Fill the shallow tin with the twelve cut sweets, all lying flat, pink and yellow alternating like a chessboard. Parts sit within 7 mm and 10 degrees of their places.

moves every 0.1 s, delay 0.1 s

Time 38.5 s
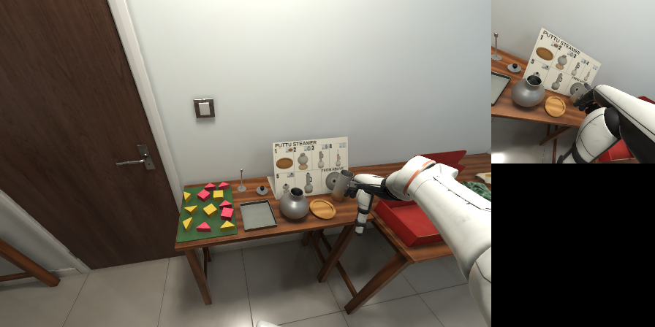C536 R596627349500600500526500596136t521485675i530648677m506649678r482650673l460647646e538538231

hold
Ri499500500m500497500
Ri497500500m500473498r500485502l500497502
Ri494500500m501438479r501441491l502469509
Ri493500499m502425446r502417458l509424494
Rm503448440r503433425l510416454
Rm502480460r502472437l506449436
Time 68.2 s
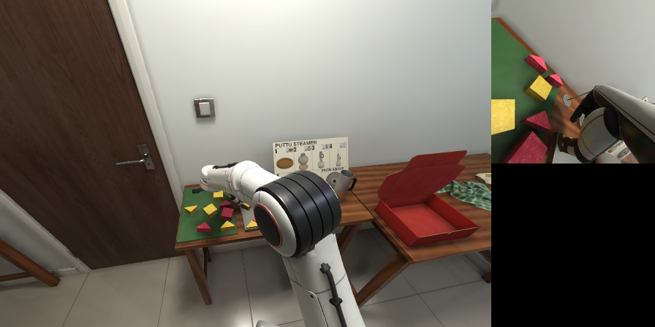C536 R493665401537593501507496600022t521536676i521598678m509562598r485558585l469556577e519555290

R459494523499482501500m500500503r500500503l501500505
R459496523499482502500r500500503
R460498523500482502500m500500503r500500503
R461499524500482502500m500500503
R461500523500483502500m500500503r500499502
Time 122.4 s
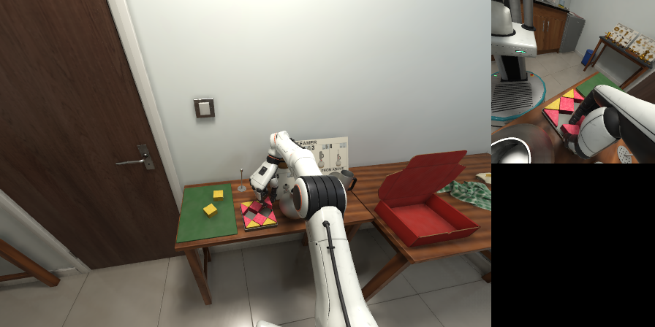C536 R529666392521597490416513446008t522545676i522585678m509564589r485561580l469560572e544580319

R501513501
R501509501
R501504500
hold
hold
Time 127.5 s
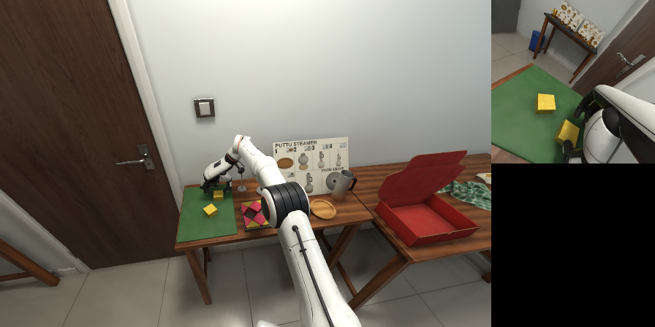C536 R465668411500600500400500491033t522528662i522604663m509562605r486557594l470555585e526588320

R501515498t501504494i501496495
R501511499t500504498i500496499
R501506499i500495500
Rt501502500i501495500
Rt500499502i500499500
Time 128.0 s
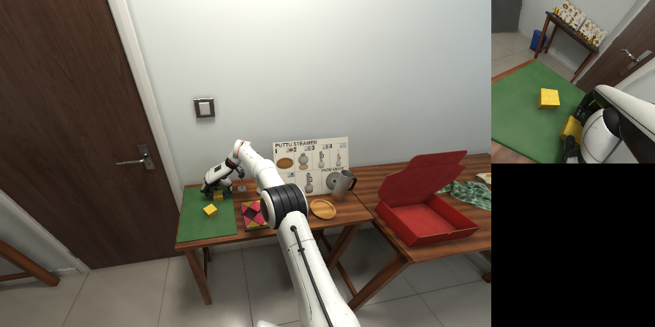C536 R466674410500600499401500490025t523533655i524598657m509562605r486557594l470555585e526590322

Rt500502501i501497499m500500498r500500498l500500498
Rm500500495r500500496l501500496
Rt501505498i501494499r500500496
Rm500500495r500500496l501501496
Rt500505498m500500496r500501496
Rm500500496l500501497
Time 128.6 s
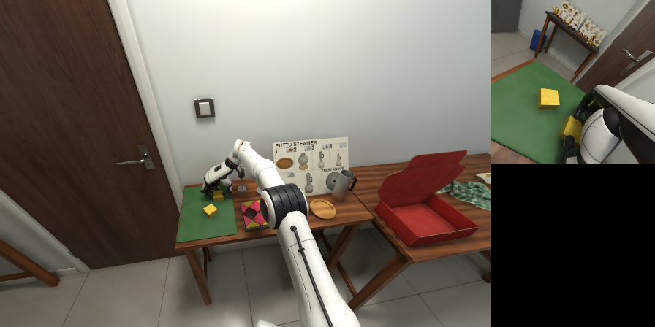C536 R466674411500600500401500490025t524533655i524597657m509562599r486557589l470556580e526590322

Rr500501498
hold
R501499499
R501493499
R501487498r499501499
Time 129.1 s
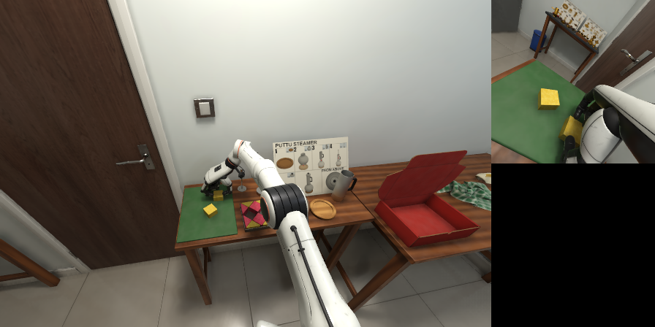C536 R466674410500600500401500490025t523533655i524596657m509562596r486558586l470557577e526590321

R503478497501502500500t501506498m500500499r499501498l500501499
R506473494500504500500i501494498m500501498r499501497l500501498
R514477489500507500500t501507498i501493497m500501497r500501497l500501497
R522487483500510500500m500501496r500501497l500501497
R528492479500513500500
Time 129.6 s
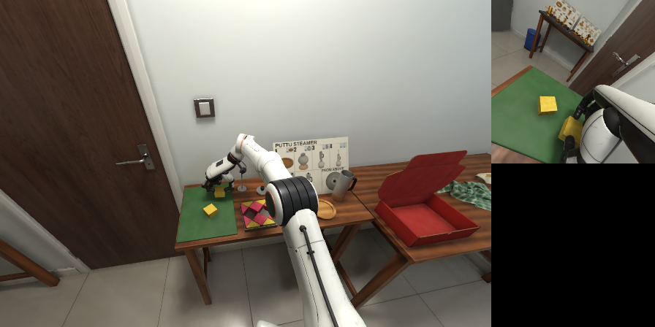C536 R470664407500600500400500498025t524533655i524596657m509563593r486559582l469558575e528580317

R532493475500515500500m500500497r500502498
R535495472500517500500
R537496471500517500500
R536499471499517499500
R536501472499517499500
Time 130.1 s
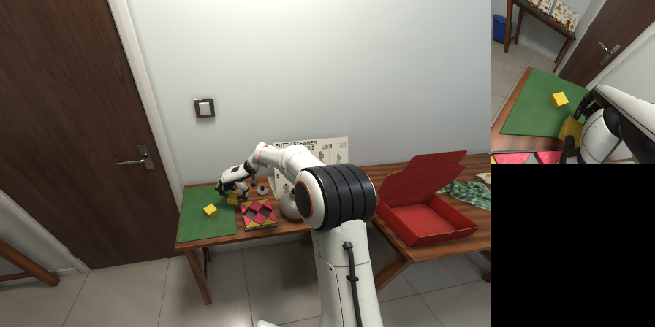C536 R488662394499600501404499529025t524533655i524596657m509564589r486561580l469559573e537557298

R534503473499516499500
R530505476500514499500
R524506481500511499500
R517506487499508499500
R511504491499505499500
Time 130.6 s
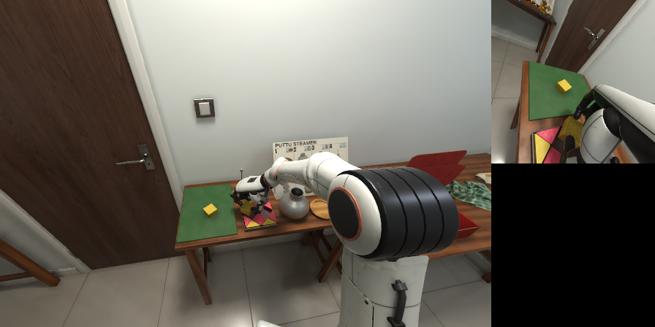C536 R504665382499600500416499554025t524533655i524596657m509563589r486561580l469559573e543546282

hold
R501500498500500499500
hold
hold
R502498501500500501500
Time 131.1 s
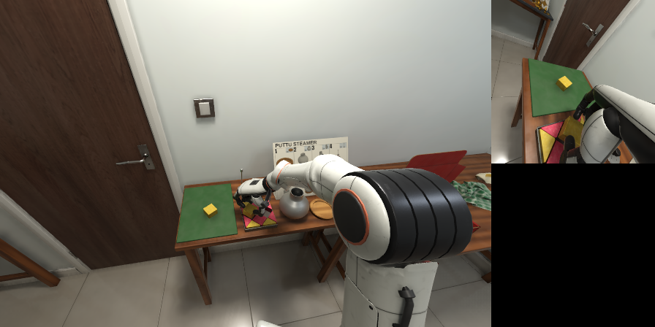C536 R505666380500600500417500556025t524533655i524596657m509563589r486561580l469559573e544545280

R503500502500500502500
R503504501
R501509499
R500512499
R500513499501500500500
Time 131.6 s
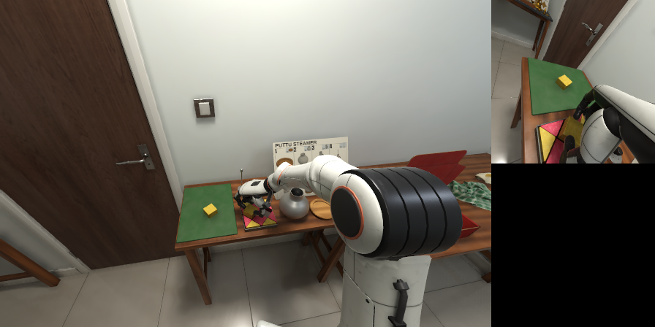C536 R506669381498600500417499556025t524533655i524596657m509563589r486561580l469559573e544546282

R501511499
R501508499
R501504499
hold
hold
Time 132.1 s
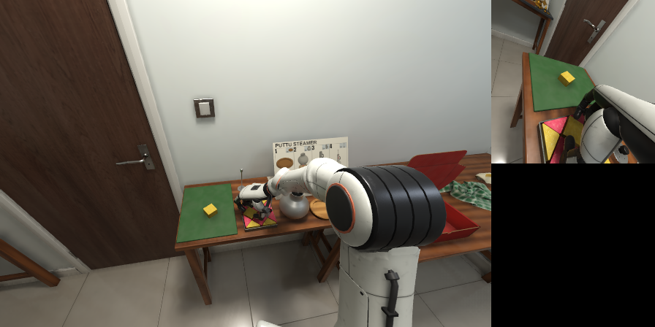C536 R506674381498600500417498556025t524533655i524596657m509563589r486561580l469559573e544547285

Rt500505498i501495498r500500499l500500499
R501500499t500502499i500498499l500500499
Rt500499500i500501500r500500501l500500501
R500499499t500499500i500502500r500500501l500500501
R500494499t500498500i500503500
R499488499t500497501i500503500
R491484500500502500500t498494507i498507505m500499505r500499502l501500502
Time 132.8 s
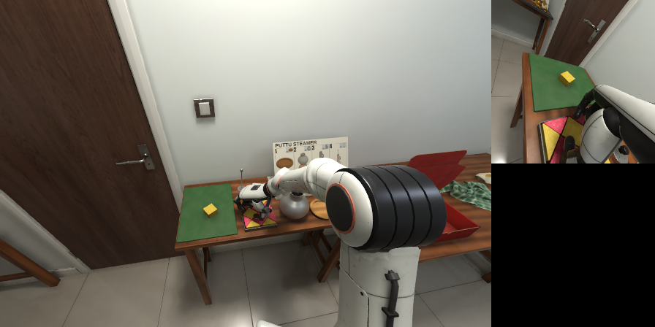C536 R506673381498600500417498556027t524532655i524598657m509563589r486561581l468559573e544547285

R480483501500503500500t496496509i497508510m500499508r499500505l502497507
R467486502500504500500t495498507i498505508m500500508r499500506l501498505
R458489503500506500500t498501502m500500509r500500505
R453492504500507499500m500499508l500500502
R452495504501507499500t501500500r500500503l501500502
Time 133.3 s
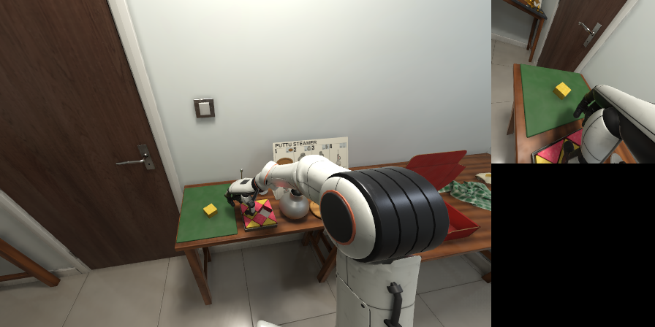C536 R492666383499600500421499562036t519527664i522606666m509563599r485560587l469557579e539546282

R451497504501506500500t502499501r500500503l501500502
R453499503501506500500m500500501l501500502
R458500503501506500500r500499502l500500502
R463502503501505501500l500500502
R472503502501504501500r500499501l500499502
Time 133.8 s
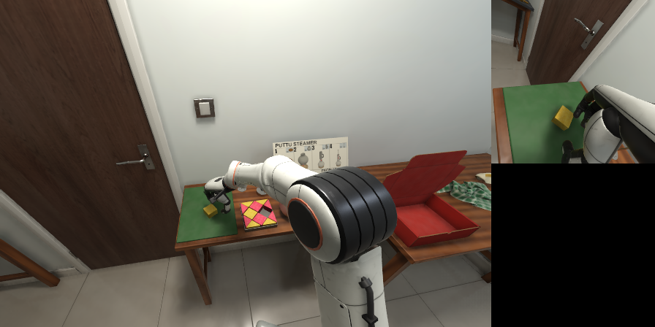C536 R467665385501600499430501571036t521527665i522606666m509561605r486560591l469556582e529549284

R481503501501503500500r500499501l501499501
R491501500r500499501l501499501
Rr500499501
Rr500499501
hold
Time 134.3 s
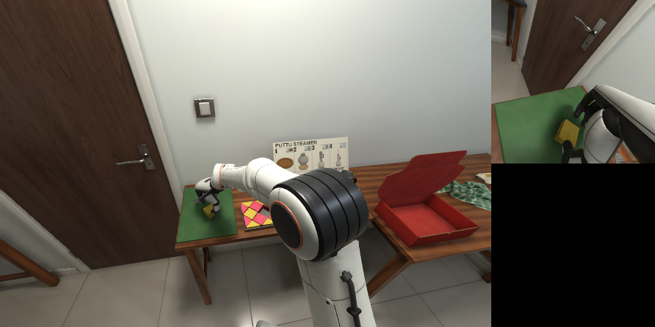C536 R458667386501600500433501574036t522527665i522606666m509562605r486558593l470555585e525551286

R501500499t500502495i500498495
R500507500t501505491i501496491
R500514500t502504491i502496492
R500515499t501504495i501496496
R501511499t501503498i501495499
